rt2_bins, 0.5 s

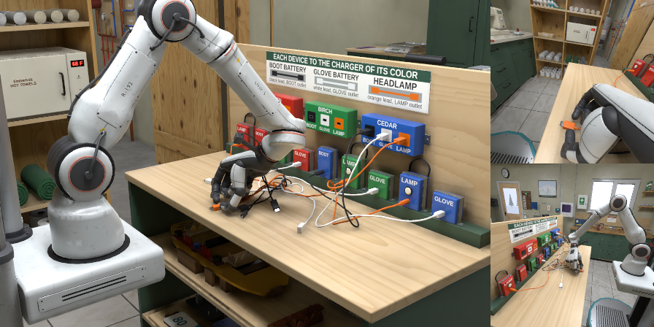R 453 97 3, -43 11 -90, 20 98 2, 13, tips 24 42 155, 25 91 156, 9 62 105, -14 57 94, -31 56 85. Base. Camera -312 -1111 570, 55 78 -30, 81 -58 -2

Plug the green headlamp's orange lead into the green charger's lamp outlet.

0 128 128 122 128 129 127 244 128 132 128 129 124 128 128 128 128 128 128 128 128 128 128 128 128 128
